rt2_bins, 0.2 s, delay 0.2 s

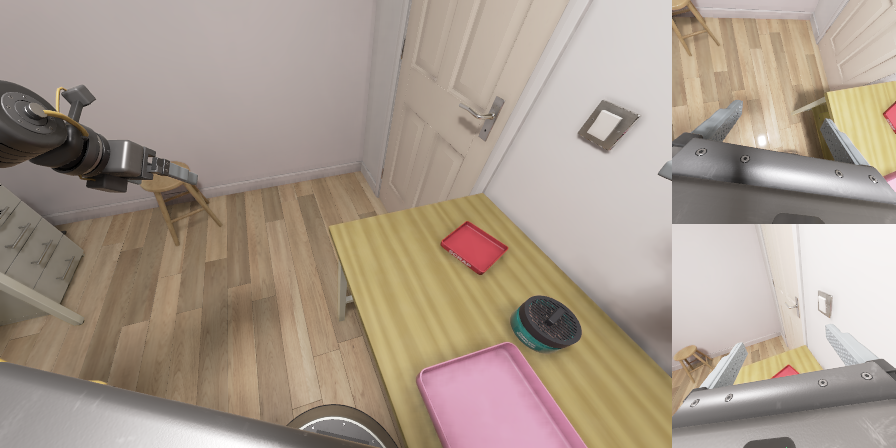R 486 -424 460, 96 19 -18, 20 -98 4, 110. L 456 403 356, 61 -5 -79, 5 -99 9, 110. Base. Camera 133 14 656, 66 12 -74, 17 -98 0

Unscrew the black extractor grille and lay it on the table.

0 128 128 128 128 128 128 0 128 128 128 128 128 128 0 127 128 120
